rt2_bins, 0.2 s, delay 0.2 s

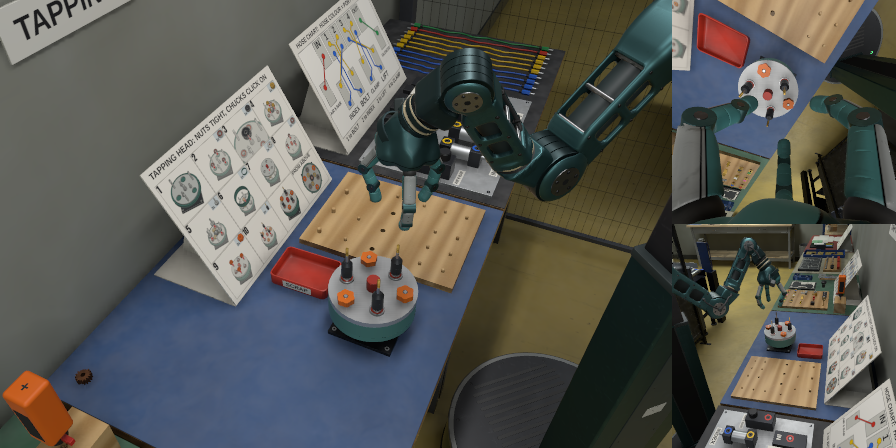R 94 450 246, 0 0 -100, -74 -68 0, 70, tips 0 -43 152, 37 22 152, -37 21 153. Base. Camera -535 771 846, 70 -23 -68, -32 -95 -1

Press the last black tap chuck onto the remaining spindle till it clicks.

1 128 128 128 128 128 128 134 128 128 128 128 128 128 128 128 128 128 128 128
